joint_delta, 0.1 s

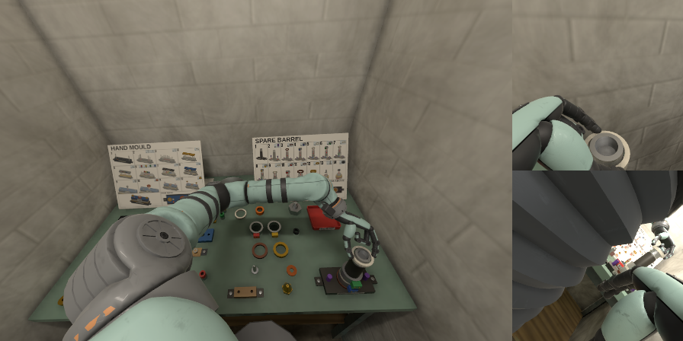R joints -48 20 -5 132 89 -59 -66, 155 -175 13, 24 27 -93, 51 78 36, 81, tips 13 -10 103, 18 89 104, 3 90 105. L joints 44 44 -42 100 114 -63 28, 421 38 173, -49 -52 -70, -71 70 -2, 30, tips 14 -10 105, 13 -68 105, 5 -38 52. Torso joints 297. Base. Head 45 36. Camera 91 62 638, 53 57 -63, 70 -71 -5

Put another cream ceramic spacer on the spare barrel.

Rt500500500 L476482495475487509462485t500482497i502518497m500500500 B500500500 E500500
